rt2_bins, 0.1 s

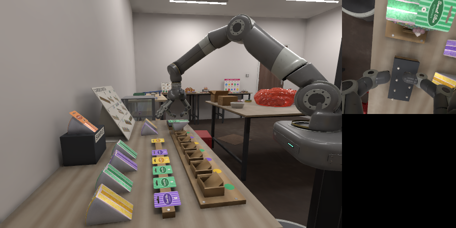R 604 -320 858, -3 3 -100, 90 43 -2, 23, tips 0 -29 158, 30 125 157, 0 17 160, -30 125 157. Base. Camera 453 682 1071, 18 -96 -19, -98 -18 -1

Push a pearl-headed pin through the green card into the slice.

0 127 128 124 127 126 122 227 128 128 128 128 128 128 128 128 128 128 128 128 128 128 128
